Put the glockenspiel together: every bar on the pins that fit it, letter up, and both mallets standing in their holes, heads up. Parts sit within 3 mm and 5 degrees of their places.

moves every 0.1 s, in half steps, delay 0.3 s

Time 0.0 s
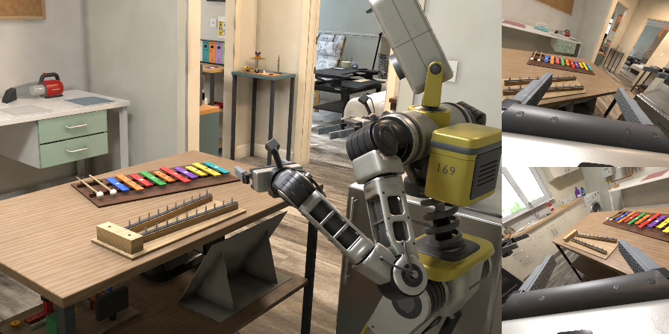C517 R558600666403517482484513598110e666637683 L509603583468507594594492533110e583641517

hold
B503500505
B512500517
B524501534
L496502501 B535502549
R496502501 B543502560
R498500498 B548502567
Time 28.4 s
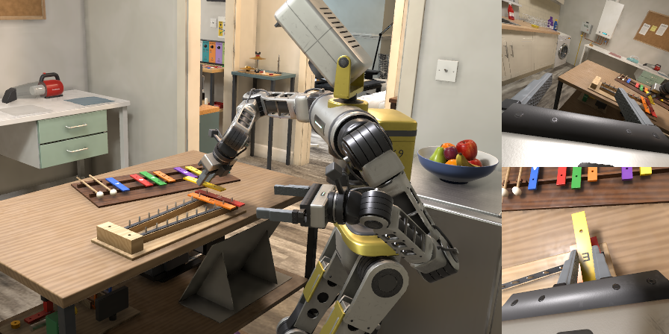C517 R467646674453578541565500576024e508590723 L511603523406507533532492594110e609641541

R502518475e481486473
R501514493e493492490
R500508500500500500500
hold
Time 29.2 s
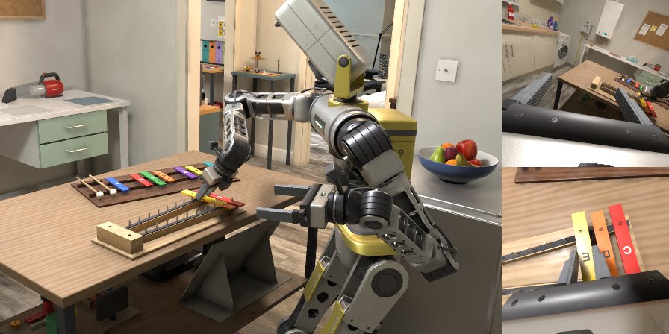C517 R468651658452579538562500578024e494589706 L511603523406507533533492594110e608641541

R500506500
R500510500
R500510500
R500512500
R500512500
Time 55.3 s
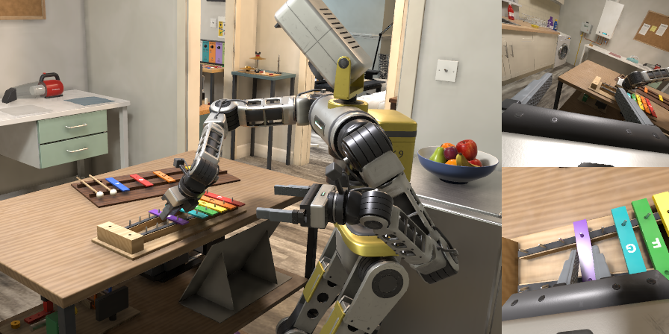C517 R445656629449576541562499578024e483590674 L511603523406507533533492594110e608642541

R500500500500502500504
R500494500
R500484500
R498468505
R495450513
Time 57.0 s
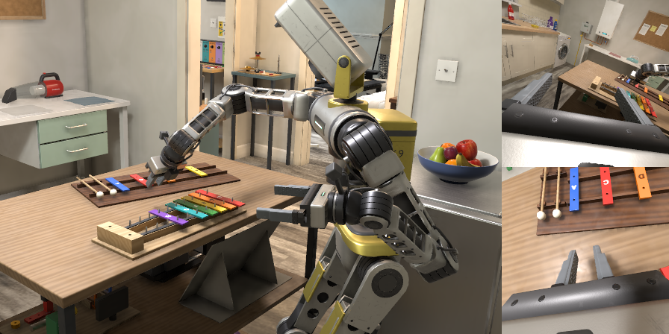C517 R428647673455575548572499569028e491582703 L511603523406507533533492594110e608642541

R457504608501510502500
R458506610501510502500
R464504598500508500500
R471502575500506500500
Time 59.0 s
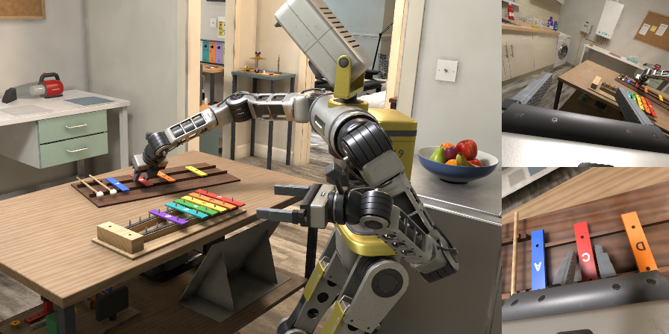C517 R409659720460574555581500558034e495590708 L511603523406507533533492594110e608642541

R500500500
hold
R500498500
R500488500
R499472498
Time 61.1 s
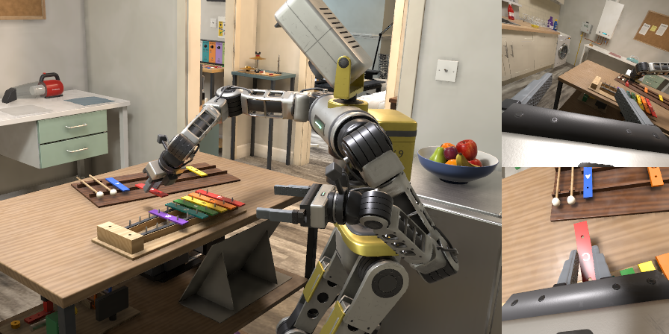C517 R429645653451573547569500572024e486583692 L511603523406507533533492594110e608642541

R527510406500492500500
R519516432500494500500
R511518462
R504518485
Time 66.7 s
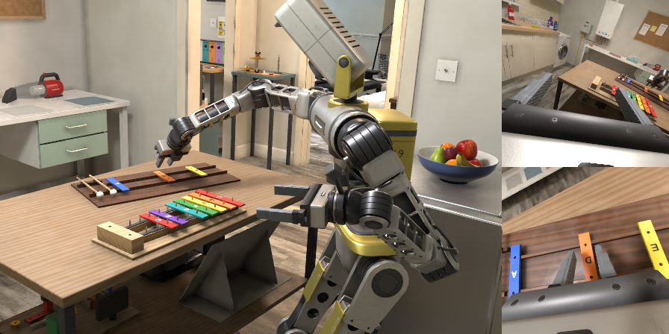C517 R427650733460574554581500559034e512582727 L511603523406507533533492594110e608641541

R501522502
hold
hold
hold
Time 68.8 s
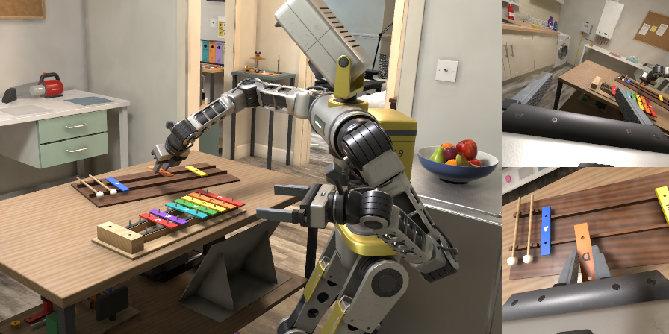C517 R429645699456574552576500565024e503580719 L511603523406507533533492594110e608641541

R507502376500492500500
R506502374500490500500
R506500374498490501500e464504411
R506502374498492501500
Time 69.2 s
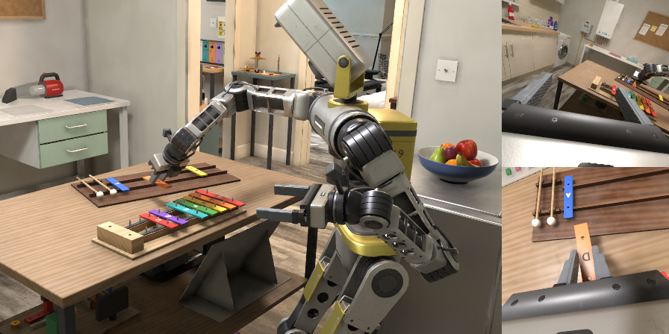C517 R430645672454574549572500569024e493581705 L511603523406507533533492594110e608641541

R505500377500492500500
R506502374500492500500
R506502374500490500500
R506508387500492500500
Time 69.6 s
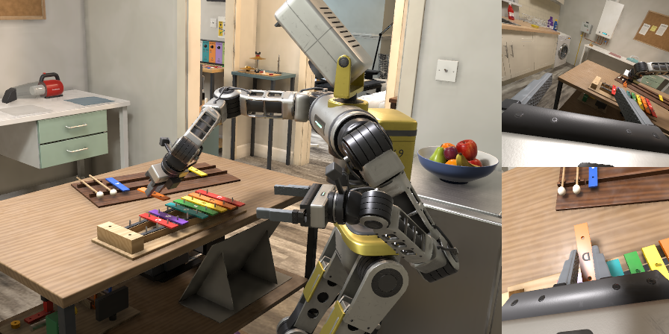C517 R432646645450574546568500573024e485583686 L511603523406507533533492594110e608641541

R504512412498494501500
R503516444498496501500
R502518475
R499514494
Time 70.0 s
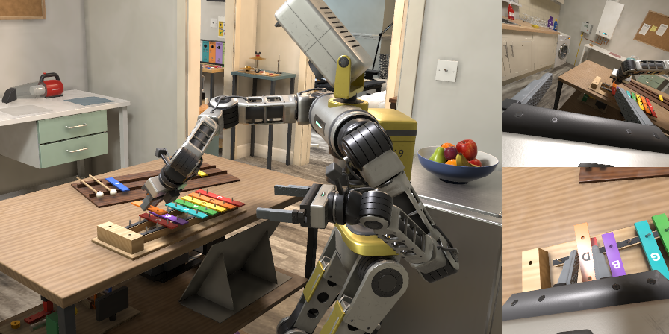C517 R433647620448574543564500577024e483586664 L511603523406507533532492594110e609641541

R499508498
R500502500
hold
hold
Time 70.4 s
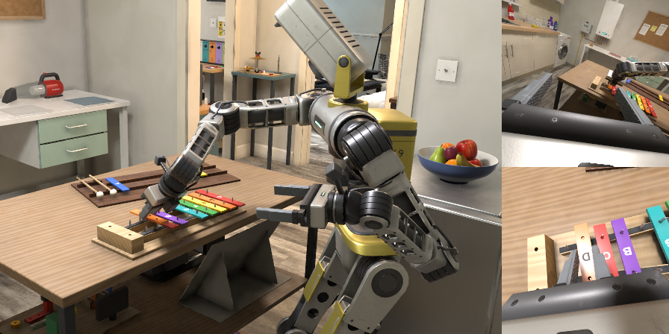C517 R433650614447574542563500578024e484589657 L511603523406507533533492594110e609641541

hold
R500500500
R500502500
R500504500500498500500
R501508497
R502510499
R500512500
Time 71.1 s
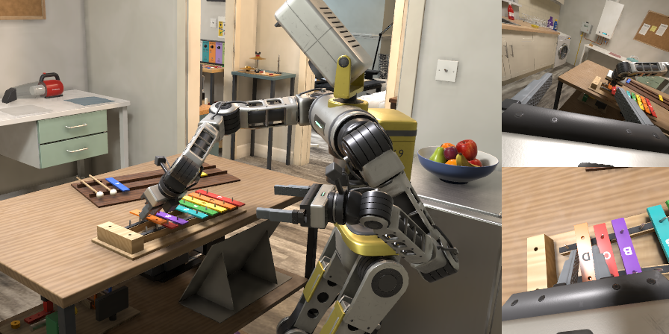C517 R433650614448574542563500578024e484589657 L511603523406507533533492594110e608641541

R500512500
R499512498
R499510498
R500510500
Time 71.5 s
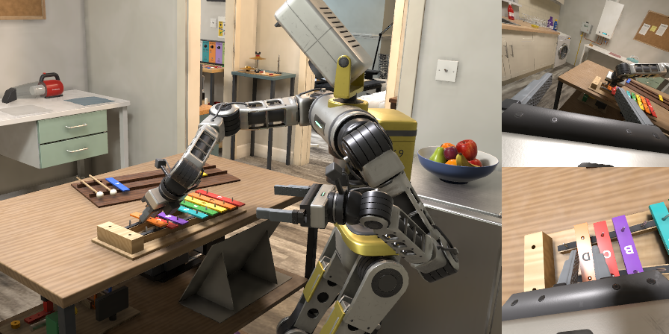C517 R433652614447574541562500578024e484590657 L511603523406507533533492594110e608641541

R500510500
R500508500
hold
hold
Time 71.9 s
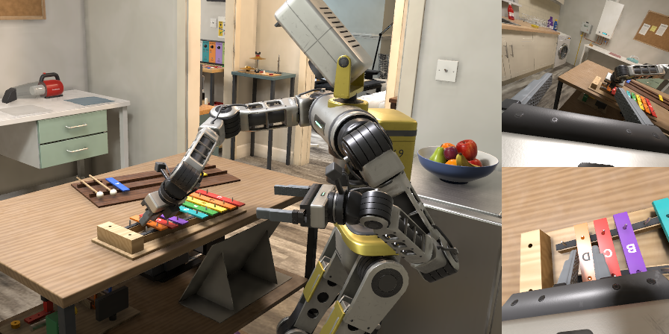C517 R433655614447574541562500579024e484592656 L511603523406507533533492594110e608641541

R500500500500500500510
R500500500500500500504
R500498500
R500490500
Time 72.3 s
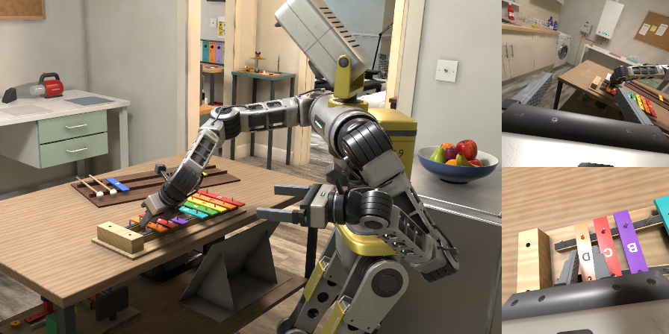C517 R433656614447574541562500579024e484592656 L511603523406507533533492594110e608641541

R501476502
R502458510
R503446525500502500500
R507456563500504500500e492464565
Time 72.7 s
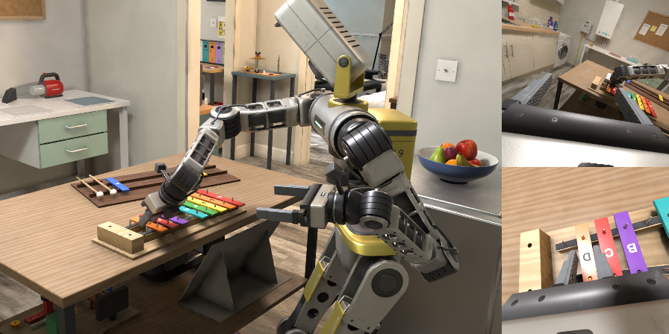C517 R433654614447574541562500579028e484592656 L511603523406507533533492594110e608641541

R515478601500506500500e496470597
R518496621500508500500
R518502621502508499500
R518502620502508499500
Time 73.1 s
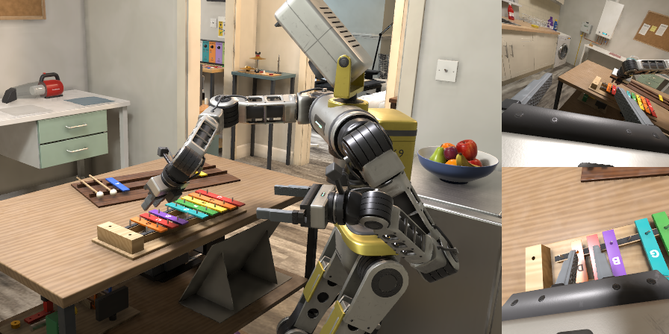C517 R434645623448574542563501577028e483586664 L511603523406507533533492594110e608641541

R518504620500508500500
R518506621500508500500
R518504621500508500500e545490598
R519504619499508498500e552488590
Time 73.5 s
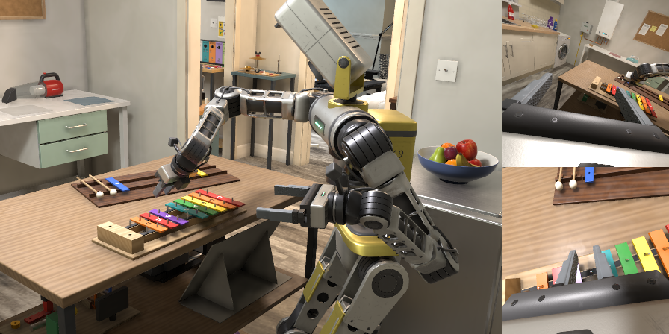C517 R438645649450574545567500574028e485583688 L511603523406507533533492594110e608642541

R519504619502506499500e560492587
R517506620502506499500e564498583
R517504620500508500500e573496577
R518502621500508500500e576496571
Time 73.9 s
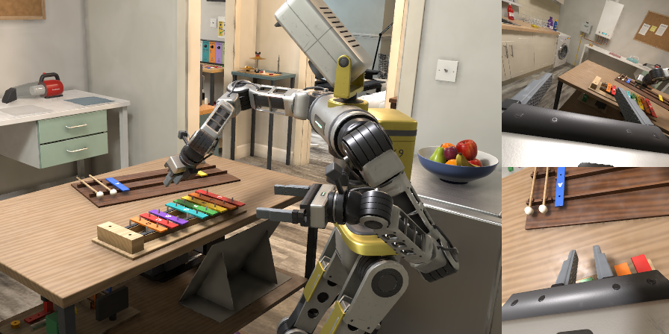C517 R443646675453574547571501570028e495581709 L511603523406507533533492594110e608641541

R520504621500508500500e579500563
R518502620500508500500
R517504620502506499500
R517504620502506499500
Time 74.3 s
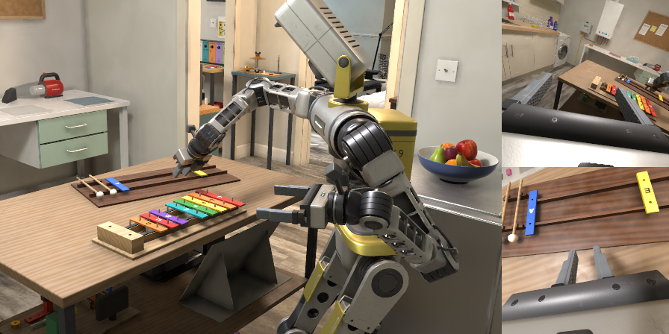C517 R446647701455574550575500566028e510580726 L511603523406507533533492594110e608641541

R519504619500508500500
R518502621500508500500
R518502617500506500500
R515502594500506500500
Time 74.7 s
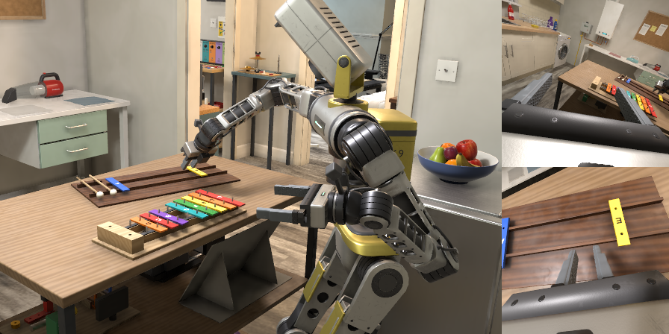C517 R450648727458574552578500563028e527581736 L511603523406507533533492594110e608641541

R511502567
R505502535
hold
hold
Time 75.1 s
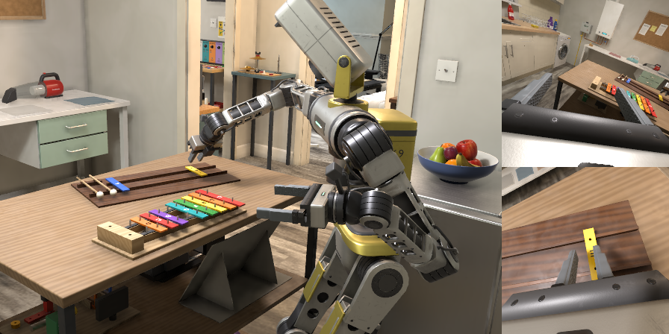C517 R454648749461574554581500559028e539583740 L511603523406507533533492594110e608641541

hold
hold
R500510500500502500506
R500524500
R499542498500500500500
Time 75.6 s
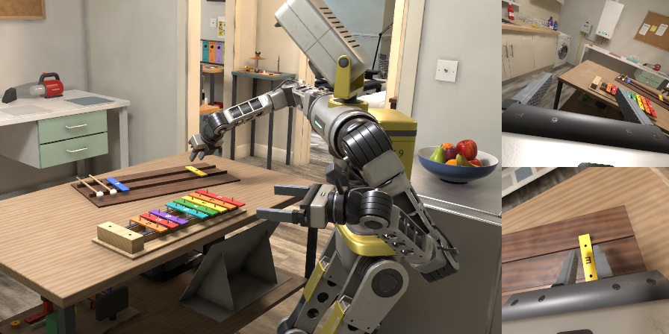C517 R454649752461574554581500559028e541583740 L511603523406507533533492594110e608641541

R499550498
R500538500
R500520500
R500508500
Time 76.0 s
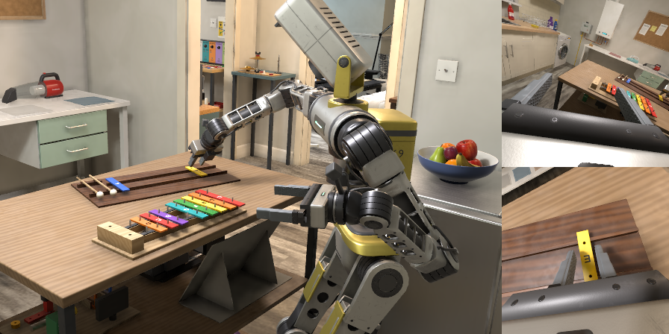C517 R454655752461574554581500558034e539583740 L511603523406507533533492594110e608641541

hold
hold
hold
R500498500500500500480
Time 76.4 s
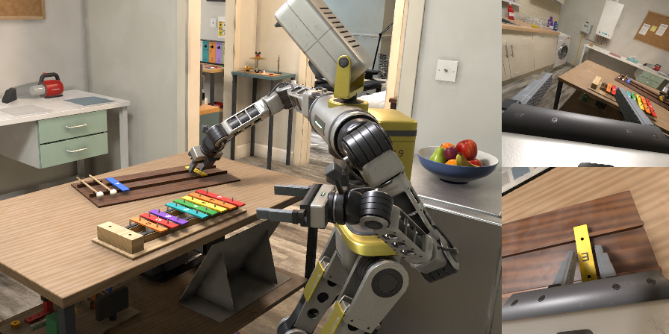C517 R454659752461574554581500558034e537584739 L511603523406507533533492594110e608641541

hold
R500500500
hold
R500494500
R500480500
R498460492
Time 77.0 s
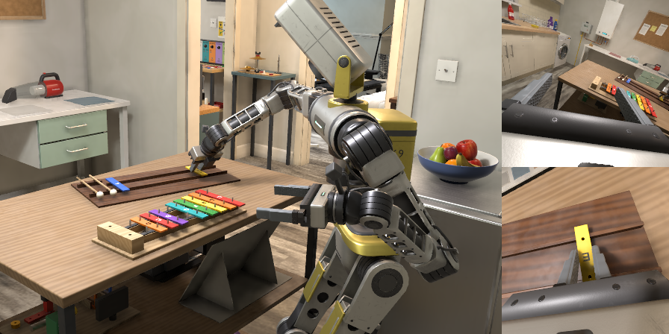C517 R454659752461574554581500558024e537584739 L511603523406507533533492594110e608641541

R497440479
R490438450500498500500
R484458413500494500500e470488492 Le500500500
R476478386502494499500
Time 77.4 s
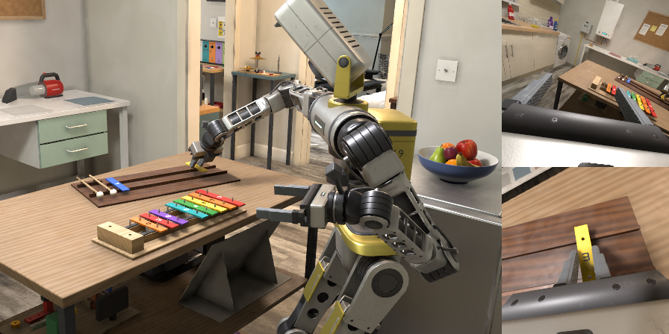C517 R454653751461574554581500558024e539583740 L511603523406507533533492594110e608641541

R475490377500494500500
R477502374500494500500
R477502374500492500500
R477502374500492500500e416490451
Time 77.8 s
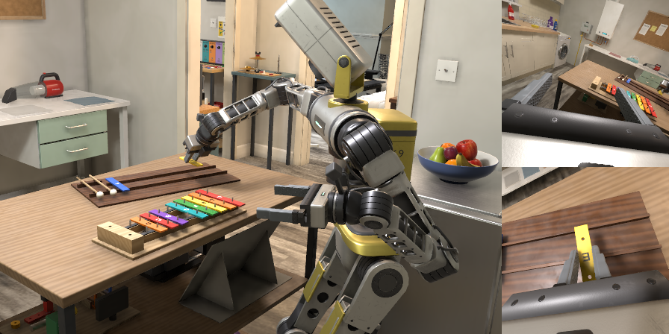C517 R450645732459574553579500561024e533581738 L511603523406507533533492594110e608641541

R478502376500494500500
R476500377500494500500
R476502375499492498500
R476500375497492499500e425504418
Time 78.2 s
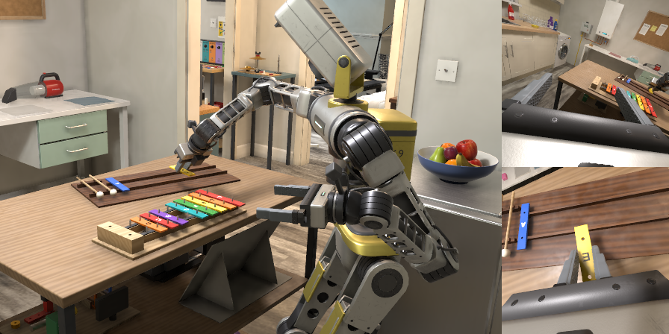C517 R445645705456574551576500565024e516580730 L511603523406507533532492594110e608641541

R478500376498492501500e434502414
R478500376500492500500e437506406
R476502375500494500500e445508400
R476500375500494500500
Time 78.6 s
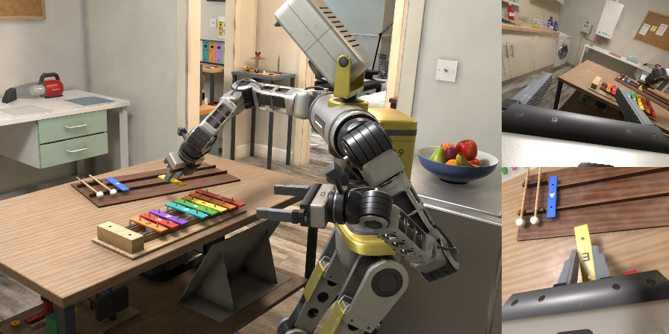C517 R440645678454574548572500569024e499580714 L511603523406507533533492594110e609641541

R478500376500492500500
R478500376498492501500
R477502374498492501500
R477500374500492500500
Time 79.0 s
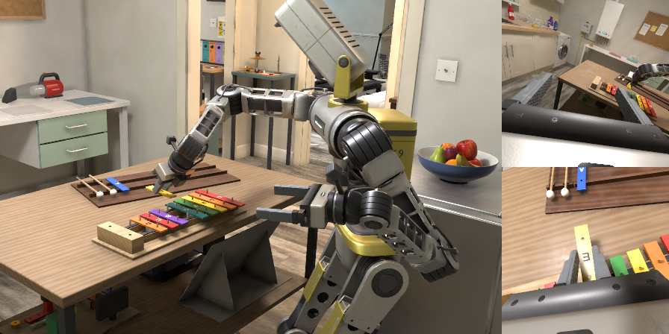C517 R435646651452574547569499572024e487582692 L511603523406507533532492594110e608641541

R477502374500492500500
R480506388499492503500
R484512413499494503500
R488516444
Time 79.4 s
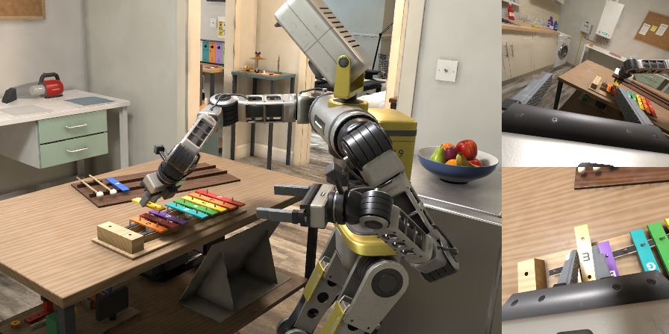C517 R431646624450575544565499576024e482585668 L511603523406507533532492594110e608641541

R492518473500498500500
R497514493
R500508500
hold
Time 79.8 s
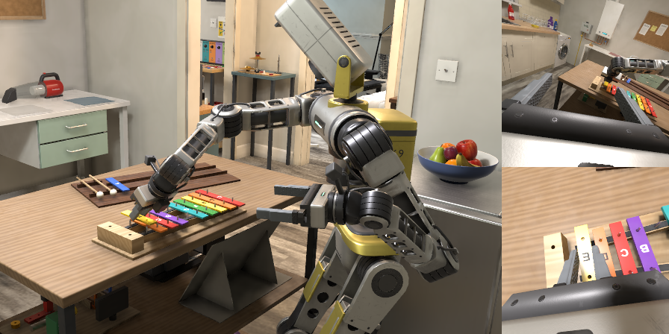C517 R428649607448574542563500578024e485589648 L511603523406507533532492594110e609641541

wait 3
R500502500
R500506500
R500508500
R500510500
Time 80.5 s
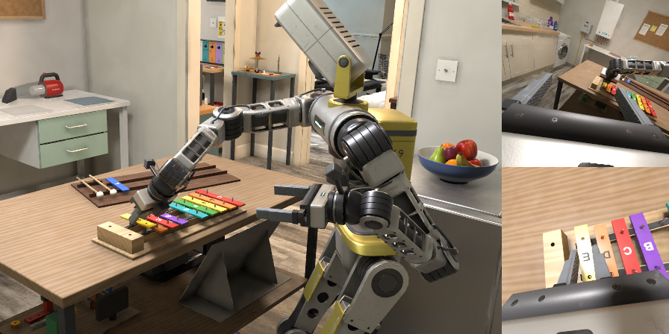C517 R428650607448574542562500578024e486590647 L511603523406507533533492594110e608641541

R500512500
R499512498
R499512498
R499510498
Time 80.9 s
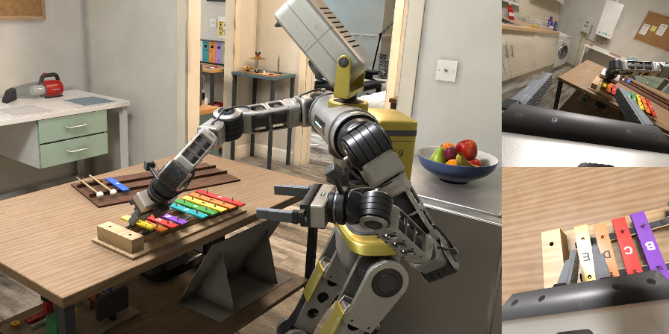C517 R427652607448574542562500578024e486591647 L511603523406507533533492594110e608641541

R500510500
R500508500
hold
R500502500
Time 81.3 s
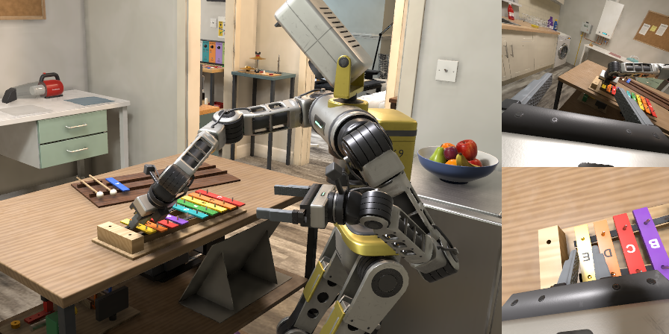C517 R427654607448574542562500578024e487593646 L511603523406507533533492594110e608641541

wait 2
R500500500500500500510
R500500500500500500504
R500494500
R500484500
R500462500
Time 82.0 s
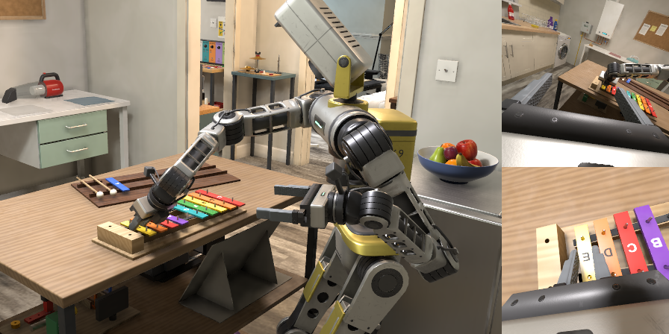C517 R427656607448574542562500578024e487594646 L511603523406507533533492594110e608641541

R500436500
R500410500
R500390500
R498390501
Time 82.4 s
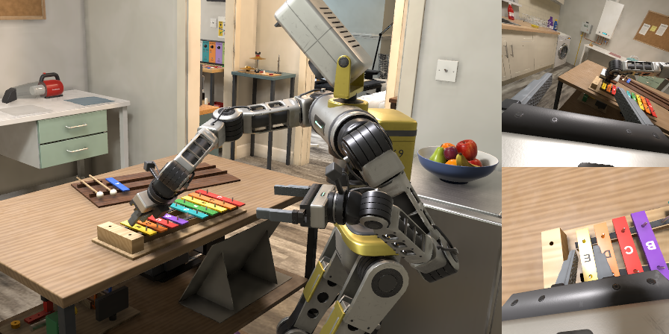C517 R427650607448574542562500578028e486591647 L511603523406507533533492594110e608641541

R500412500
R500444500
R500476500
hold
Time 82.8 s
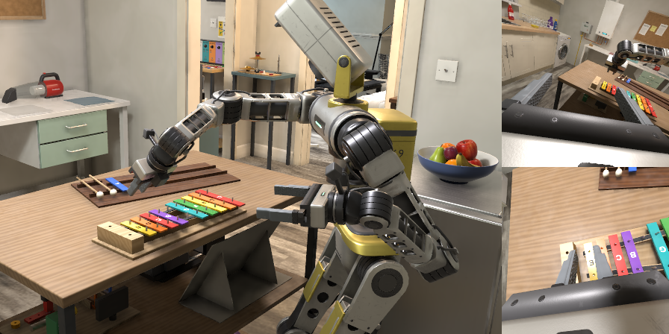C517 R427628607448574542562500578028e485580650 L511603523406507533533492594110e608641541

hold
hold
B500500507
B500500518
B500500532
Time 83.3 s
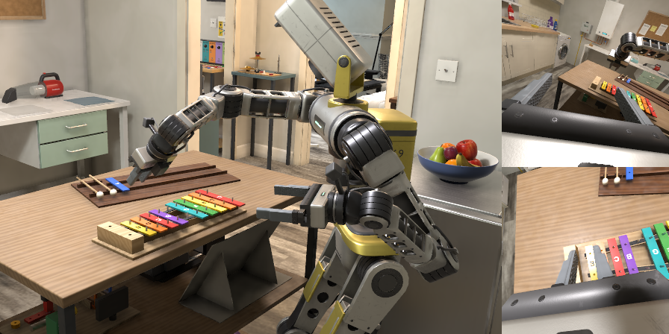C517 R427623607448574542562500578028e485576650 L511603523406507533533492594110e608641541

R501500497 L502500499 B500500544
R500500496 B500500554
L502500499 B500500563
B500500570
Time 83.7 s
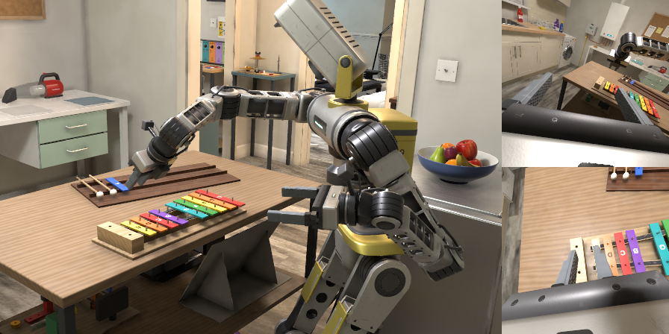C517 R428623597445574538557500582028e483576645 L517603519404507527526492596110e612641543

B500500574
B500500576
B500500576
B500500574
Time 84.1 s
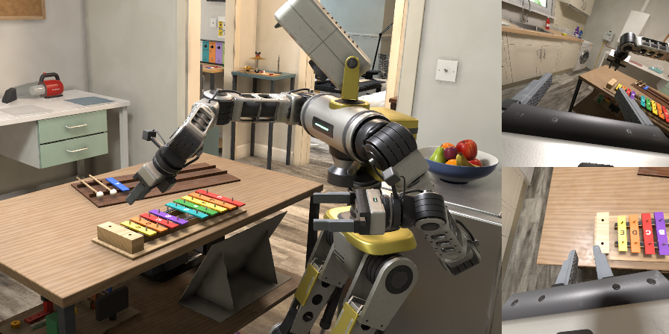C517 R434623569439574527540500592028e479576628 L537603510401507508507492599110e624641551

L500500500 B500500569
B500500562
B500500552
B500500541
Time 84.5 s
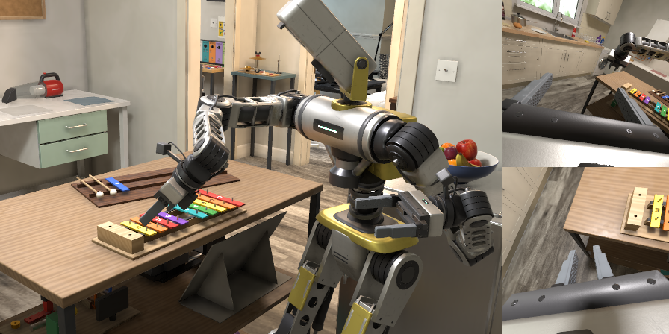C517 R448623538434574513519500598028e478576606 L561603504401507485485492598110e637641564

L498500500 B500500529
R498500502 B500500517
R497500503 L496500499
hold
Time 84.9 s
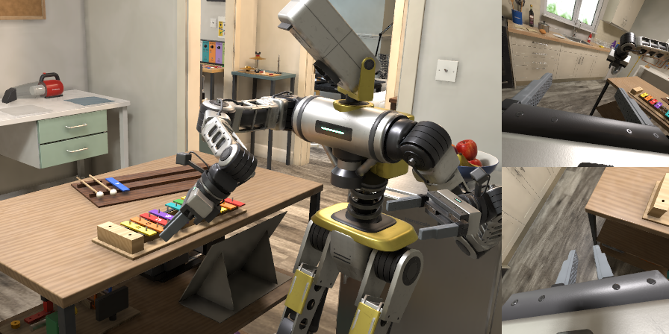C517 R460623521433574503504500600028e481576590 L577603503405507471471492595110e644641574

hold
hold
hold
R490504525500504500506
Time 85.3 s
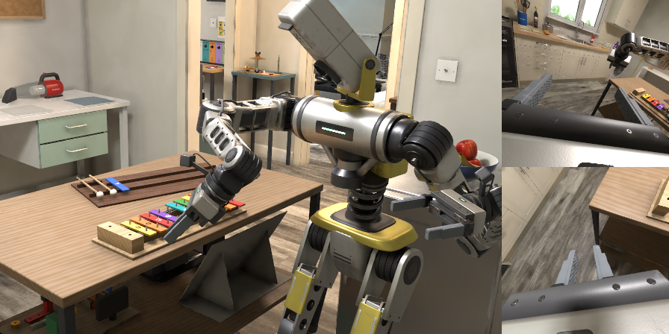C517 R461623519433574502502500600028e481576588 L578603503405507469469492595110e645641576

R480506553498508498500
R467510585498512498500
R458512603498514498500
R454516615499516496500
R455516617499516496500e442484594
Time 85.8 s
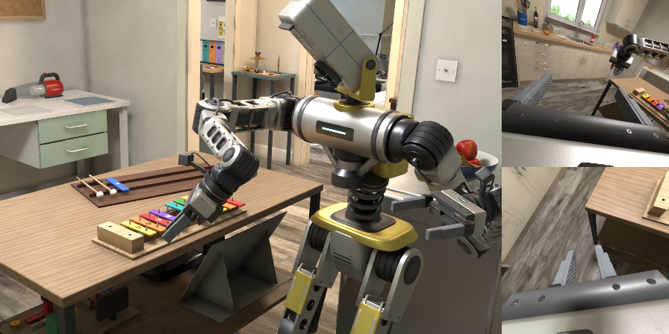C517 R459624524434575503505500600034e477576592 L579603503405507469469492595110e645641576

R455516617499518496500e452480594
R455514617499518496500e460490596
R455516617499518496500
R455516617499516496500
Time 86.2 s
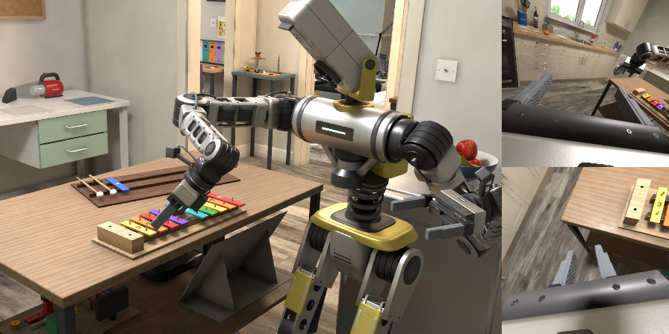C517 R450627548436576509516502599034e462575610 L578603503405507469469492595110e645641576

R455514617499516496500
R456514615501516496500
R456514615501518496500
R456516615498518498500e507508608
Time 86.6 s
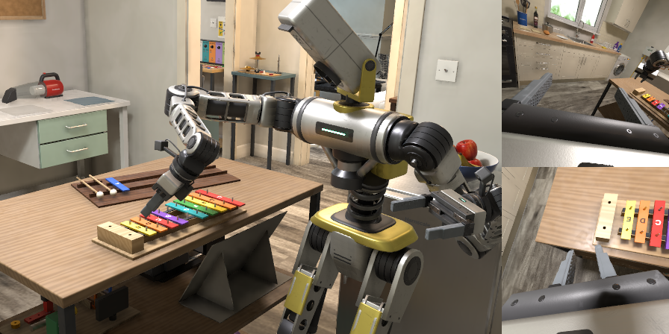C517 R441630573440578515528502596034e455574633 L578603503405507469469492595110e646642576

R456516615498516498500e515504606
R456514615499516496500
R456514615499516496500
R456514615498516498500
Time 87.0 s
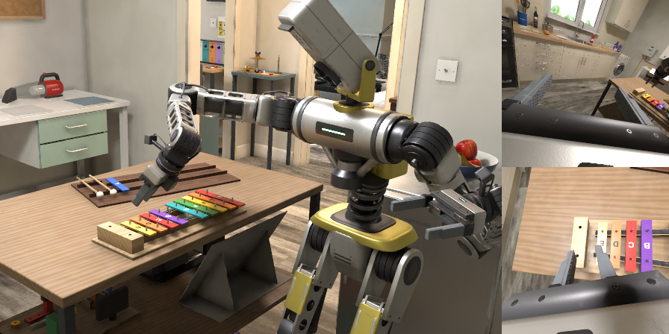C517 R431633598444580522540502592034e454576656 L578603503405507469469492595110e646642576

R458514616498516498500
R456514615498518498500
R456514613499518496500
R456514613499516496500
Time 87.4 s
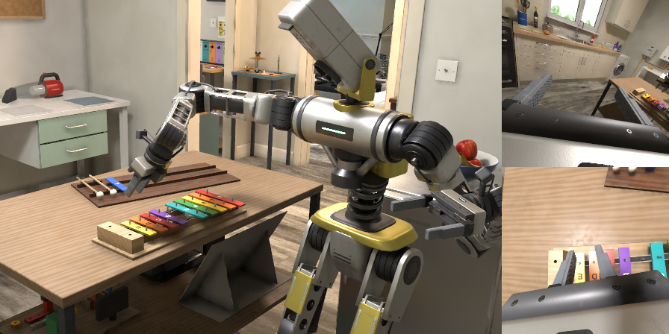C517 R422636623449582527550502587034e460579678 L578603503405507469469492595110e645641576

R456514615498516498500
R456514615498516498500
R458514614498516498500
R458514614498516498500
